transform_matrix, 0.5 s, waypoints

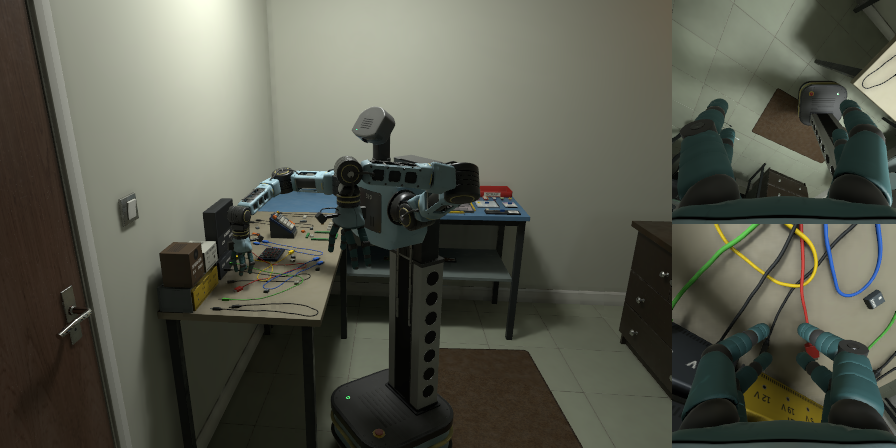R 503 -298 859, 2 0 -100, -10 100 0, 28, tips 19 -22 131, 19 22 131, -19 22 131, -19 -22 131. L 410 368 1136, 0 0 -100, -1 -100 0, 112, tips 19 66 131, 19 -66 131, -19 -66 131, -19 66 131. Base. Camera 977 1369 1600, -44 -84 -31, -88 47 -1
right matrix: -0.995 -0.097 0.015 0.503 -0.097 0.995 -0.002 -0.298 -0.015 -0.003 -1.000 0.859; gripper: 0.028; thumb: 0.019 -0.022 0.131; index: 0.019 0.022 0.131; middle: -0.019 0.022 0.131; ring: -0.019 -0.022 0.131
left matrix: 1.000 -0.009 0.002 0.410 -0.009 -1.000 0.003 0.368 0.002 -0.003 -1.000 1.136; gripper: 0.112; thumb: 0.019 0.066 0.131; index: 0.019 -0.066 0.131; middle: -0.019 -0.066 0.131; ring: -0.019 0.066 0.131
base: 0.000 0.000 0.000

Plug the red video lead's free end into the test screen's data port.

right matrix: -0.941 -0.337 -0.016 0.514 -0.337 0.941 -0.007 -0.253 0.017 -0.001 -1.000 0.858
left matrix: 1.000 -0.009 0.002 0.410 -0.009 -1.000 0.002 0.368 0.001 -0.002 -1.000 1.136
